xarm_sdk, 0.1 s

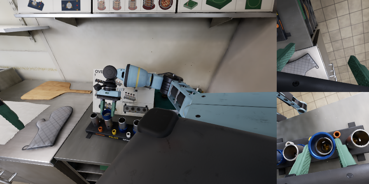R 458 -272 140, -23 51 -83, 92 40 -1, 47. L 432 31 340, 0 0 -100, 0 100 0, 110. Base. Head -55 36. Camera 120 -71 537, 46 -66 -59, -82 -57 0
right.set_servo_cartesian([457.8, -272.1, 140.0, -179.5, -34.2, 113.2])
right.set_gripper_position(365)
left.set_servo_cartesian([431.5, 31.3, 340.2, -180.0, 0.1, -180.0])
left.set_gripper_position(850)
base.move(0.0, 0.0, 0.0)
head.move(-55.0, 36.0)

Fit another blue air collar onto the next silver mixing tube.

right.set_servo_cartesian([457.7, -272.1, 135.0, -179.9, -34.1, 113.0])
right.set_gripper_position(288)
left.set_servo_cartesian([431.2, 31.2, 340.3, -180.0, 0.1, -180.0])
base.move(-0.1, 0.1, 0.0)
head.move(-54.9, 36.0)
